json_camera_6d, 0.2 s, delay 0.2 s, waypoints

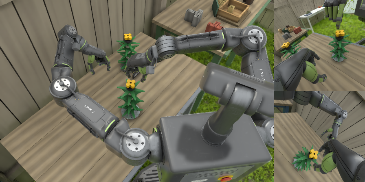R -6 -58 902, -3 60 80, -92 -33 21, 29, tips 14 16 124, 15 77 125, 6 44 74, -10 40 66, -21 39 59. L -175 -101 1023, 9 83 55, -94 26 -23, 38, tips 15 -10 124, 15 -84 126, 6 -43 74, -10 -40 66, -21 -39 59. Base. Camera 1730, 2 -60 -80
{"right": {"position": [-0.006, -0.058, 0.902], "rotation": [-0.390, 0.728, -0.564, -0.921, -0.326, 0.215], "gripper": 0.029, "thumb": [0.014, 0.016, 0.124], "index": [0.015, 0.077, 0.125], "middle": [0.006, 0.044, 0.074], "ring": [-0.010, 0.040, 0.066], "little": [-0.021, 0.039, 0.059]}, "left": {"position": [-0.175, -0.101, 1.023], "rotation": [0.335, 0.494, -0.802, -0.937, 0.260, -0.231], "gripper": 0.038, "thumb": [0.015, -0.010, 0.124], "index": [0.015, -0.084, 0.126], "middle": [0.006, -0.043, 0.074], "ring": [-0.010, -0.040, 0.066], "little": [-0.021, -0.039, 0.059]}, "base": [0.000, 0.000, 0.000]}

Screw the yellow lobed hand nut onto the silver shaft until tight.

{"right": {"position": [0.091, -0.067, 0.882], "rotation": [-0.389, 0.727, -0.565, -0.921, -0.325, 0.216], "gripper": 0.030, "thumb": [0.014, 0.016, 0.124], "index": [0.016, 0.078, 0.125], "middle": [0.006, 0.043, 0.073], "ring": [-0.010, 0.040, 0.066], "little": [-0.021, 0.039, 0.059]}, "left": {"position": [-0.175, -0.101, 1.023], "rotation": [0.332, 0.494, -0.804, -0.938, 0.260, -0.228], "gripper": 0.038, "thumb": [0.015, -0.011, 0.124], "index": [0.015, -0.084, 0.126], "middle": [0.006, -0.043, 0.074], "ring": [-0.010, -0.041, 0.065], "little": [-0.021, -0.040, 0.059]}, "base": [0.000, 0.000, 0.000]}
